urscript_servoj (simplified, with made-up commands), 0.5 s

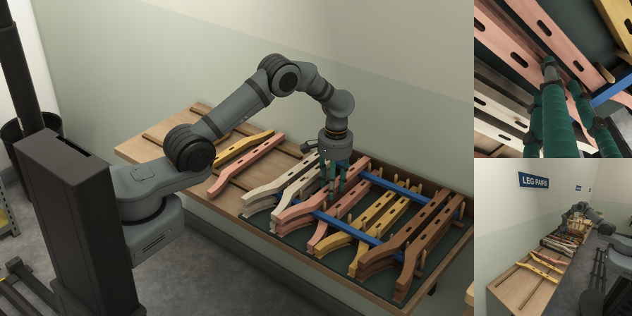R joints 19 0 56 79 -14 53 -33, 629 -195 76, -1 1 -100, 1 -100 -1, 46. Torso joints 784. Base. Camera -531 -949 1159, 58 58 -57, 68 -73 -5
servoj([0.3321, -0.0019, 0.9799, 1.3808, -0.2409, 0.9222, -0.5812])
rq_move(163)
set_torso([0.784])
set_base([0.000, 0.000, 0.0000])

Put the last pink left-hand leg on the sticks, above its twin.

servoj([0.3325, -0.0036, 0.9506, 1.3855, -0.2494, 0.9507, -0.5881])
rq_move(152)
